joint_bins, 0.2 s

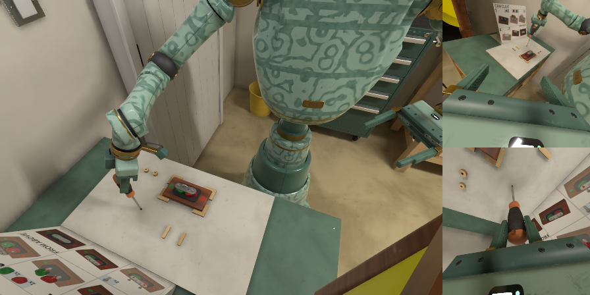R joints 14 46 -7 95 65 -112 104, 430 -505 180, 17 -30 -94, 87 49 0, 34. L joints -19 46 -2 138 101 -58 152, 302 144 306, 34 -86 -39, -92 -38 5, 110. Torso joints 456. Base. Camera 725 -185 709, -65 -11 -75, -15 99 -1

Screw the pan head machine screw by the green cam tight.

141 127 131 109 160 113 121 67 128 128 128 128 128 128 128 255 128 128 128 128
